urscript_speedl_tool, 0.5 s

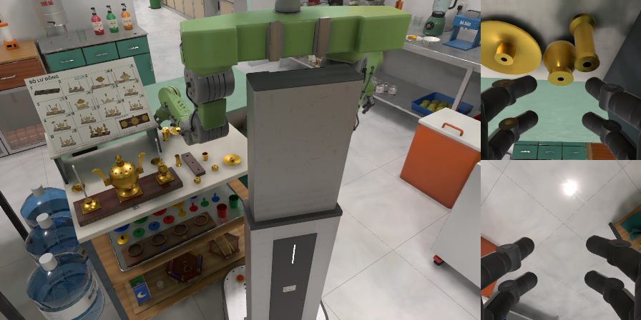R 497 691 1262, 6 97 24, -97 0 24, 45, tips 18 -31 147, 18 31 147, -18 30 147, -18 -31 147. L -401 820 1385, -32 82 48, -84 0 -55, 42, tips 18 29 146, 18 -29 147, -18 -30 147, -18 29 146. Base. Camera 901, -2 61 79, 100 3 0

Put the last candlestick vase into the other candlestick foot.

speedl(in_tool([0.000, 0.000, 0.000, 0.00, 0.00, 0.00]), a=5) # right
rq_move(162) # right
set_thumb([0.000, 0.000, 0.000]) # right
set_index([0.000, 0.000, 0.000]) # right
set_middle([0.000, 0.000, 0.000]) # right
set_ring([0.000, 0.000, 0.000]) # right
speedl(in_tool([0.000, 0.000, 0.056, 0.00, 0.00, 0.00]), a=5) # left
rq_move(169) # left
set_thumb([0.000, 0.000, 0.000]) # left
set_index([0.000, 0.000, 0.000]) # left
set_middle([0.000, 0.000, 0.000]) # left
set_ring([0.000, 0.000, 0.000]) # left
set_base([0.000, 0.000, 0.000])
